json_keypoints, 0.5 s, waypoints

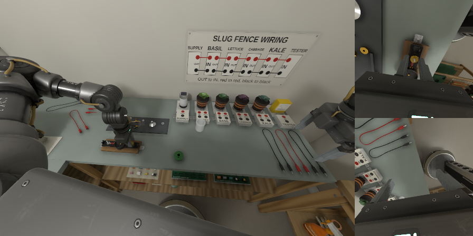R 428 -355 271, 0 0 -100, -100 -7 0, 110. L 377 335 58, 0 0 -100, -98 -19 0, 27. Base. Camera 126 19 613, 64 16 -75, 24 -97 0
{"right": {"points": [428.1, -355.2, 390.6, 492.9, -350.2, 270.6, 363.3, -359.1, 270.6]}, "left": {"points": [376.3, 335.8, 178.1, 353.8, 331.0, 58.1, 399.8, 340.0, 58.2]}, "base": [0.0, 0.0, 0.000]}

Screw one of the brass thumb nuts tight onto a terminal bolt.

{"right": {"points": [428.2, -355.1, 390.8, 493.0, -350.2, 270.8, 363.3, -359.1, 270.8]}, "left": {"points": [375.9, 335.6, 177.8, 372.7, 312.6, 57.7, 379.9, 358.9, 57.8]}}
